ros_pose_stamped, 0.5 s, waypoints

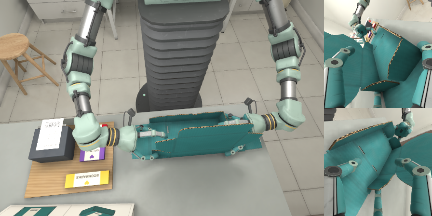R 511 -132 57, 1 88 -47, 87 23 44, 88, tips 0 -51 147, 45 26 147, -46 27 147. L 495 117 57, 2 -97 -25, -87 11 -48, 142, tips 0 96 138, 58 -34 149, -78 -47 140. Base. Camera 708 -138 697, -46 5 -89, 10 100 1
right_pose: {position: {x: 0.5105, y: -0.1316, z: 0.0575}, orientation: {x: -0.433, y: -0.741, z: -0.446, w: 0.256}}
right_gripper: {position: 0.0880}
right_thumb: {thumb_x: 0.0000, thumb_y: -0.0515, thumb_z: 0.1467}
right_index: {index_x: 0.0447, index_y: 0.0259, index_z: 0.1468}
right_middle: {middle_x: -0.0457, middle_y: 0.0265, middle_z: 0.1468}
left_pose: {position: {x: 0.4952, y: 0.1166, z: 0.0570}, orientation: {x: 0.405, y: -0.681, z: 0.530, w: 0.304}}
left_gripper: {position: 0.1421}
left_thumb: {thumb_x: 0.0000, thumb_y: 0.0959, thumb_z: 0.1376}
left_index: {index_x: 0.0584, index_y: -0.0337, index_z: 0.1488}
left_middle: {middle_x: -0.0781, middle_y: -0.0470, middle_z: 0.1403}
base: {forward: 0.0000, left: 0.0000, turn_left: 0.000}

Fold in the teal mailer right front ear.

right_pose: {position: {x: 0.4823, y: -0.0934, z: 0.0579}, orientation: {x: -0.432, y: -0.740, z: -0.447, w: 0.257}}
right_gripper: {position: 0.0875}
right_thumb: {thumb_x: 0.0000, thumb_y: -0.0518, thumb_z: 0.1467}
right_index: {index_x: 0.0445, index_y: 0.0259, index_z: 0.1468}
right_middle: {middle_x: -0.0450, middle_y: 0.0259, middle_z: 0.1469}
left_pose: {position: {x: 0.4953, y: 0.1175, z: 0.0533}, orientation: {x: 0.404, y: -0.681, z: 0.531, w: 0.301}}
left_gripper: {position: 0.1383}
left_thumb: {thumb_x: 0.0050, thumb_y: 0.0812, thumb_z: 0.1444}
left_index: {index_x: 0.0581, index_y: -0.0337, index_z: 0.1489}
left_middle: {middle_x: -0.0710, middle_y: -0.0280, middle_z: 0.1456}
base: {forward: 0.0000, left: 0.0001, turn_left: 0.001}
